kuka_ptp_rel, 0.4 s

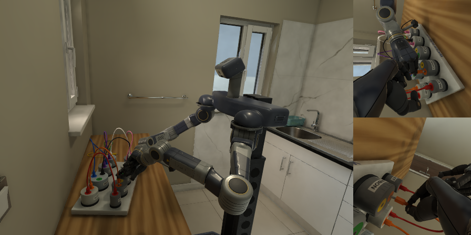R joints 39 52 -83 87 74 -25 -103, 604 4 966, 89 24 -38, -28 96 -6, 0, tips 16 37 124, 17 50 125, 7 45 63, -11 43 56, -22 42 51. L joints 49 73 -82 97 84 -50 -65, 555 93 1013, 62 -5 -79, 8 100 0, 15, tips 17 -26 107, 17 -68 108, 6 -43 74, -10 -40 66, -21 -39 59. Torso joints 600. Base. Camera 592 895 1504, -27 -93 -26, -96 27 6

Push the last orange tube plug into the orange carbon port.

R: PTP_REL {A1 0.11, A2 -1.14, A3 -0.70, A4 -0.65, A5 0.09, A6 1.55, A7 -2.40}
